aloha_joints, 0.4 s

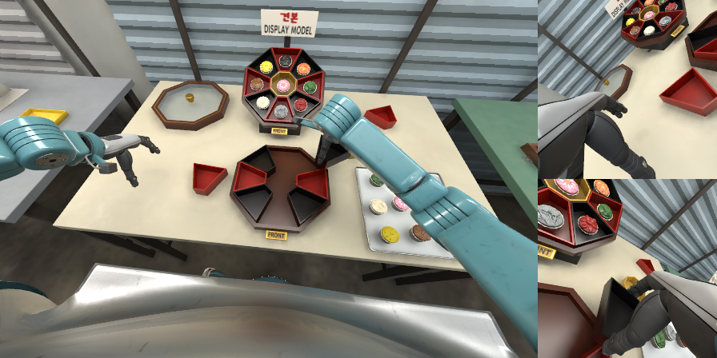R joints 54 18 -54 99 11 -109 80, 533 -137 90, 0 0 -100, 83 -56 0, 88, tips 15 -5 124, 21 100 126, 4 97 126. L joints 109 93 -122 127 51 -46 47, 407 390 102, 0 0 -100, -100 4 0, 96, tips 15 12 123, 21 -105 124, 4 -105 125. Torso joints 337. Base. Head 6 57. Camera 127 7 529, 54 6 -84, 11 -99 0
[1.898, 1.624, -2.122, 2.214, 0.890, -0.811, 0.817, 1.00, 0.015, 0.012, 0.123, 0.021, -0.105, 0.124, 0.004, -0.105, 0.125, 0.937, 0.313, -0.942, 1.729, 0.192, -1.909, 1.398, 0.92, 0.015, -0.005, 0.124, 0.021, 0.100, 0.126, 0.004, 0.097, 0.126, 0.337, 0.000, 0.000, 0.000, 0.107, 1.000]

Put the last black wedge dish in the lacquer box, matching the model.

[1.900, 1.626, -2.120, 2.216, 0.894, -0.814, 0.815, 1.00, 0.015, 0.012, 0.123, 0.021, -0.105, 0.124, 0.004, -0.106, 0.125, 1.150, 0.177, -1.255, 1.602, 0.417, -2.013, 1.838, 0.76, 0.018, 0.032, 0.123, 0.020, 0.080, 0.129, 0.004, 0.088, 0.126, 0.336, 0.000, 0.000, 0.000, 0.107, 1.000]
